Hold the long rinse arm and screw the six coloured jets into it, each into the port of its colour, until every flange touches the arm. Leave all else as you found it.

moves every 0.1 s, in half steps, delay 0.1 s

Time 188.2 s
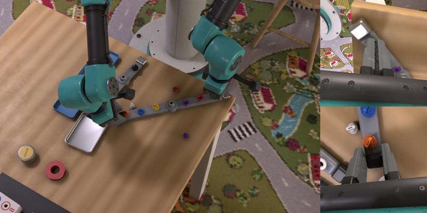C561 R473819423548587512525500403027 L544817439500600500431500428003

L500500500500604500500
L500500500500606500500
L500500500500606500500
L500500500500604500500
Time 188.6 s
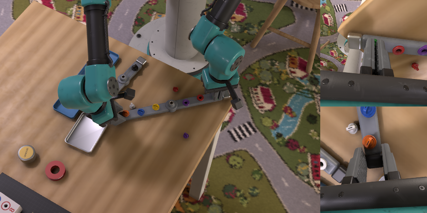C561 R473819423548587512525500403027 L543817439499600500400499499003

L500500500499604499500
L500500500499606499500
L500500500500606500500
L500500500500604500500
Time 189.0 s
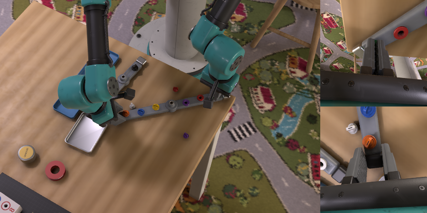C561 R473819423548587512525500403027 L543817439500600500429500570003

L500500500500606500500
L500500500499604499500
L500500500499606499500
L500500500500606500500
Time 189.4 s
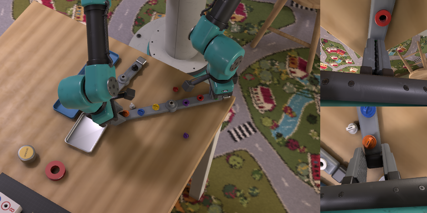C561 R473819423548587512525500403027 L543817439500600500501500600003

L500500500500604500500
L501500499500606500500
L500500500500606500500
L500500500500604500500
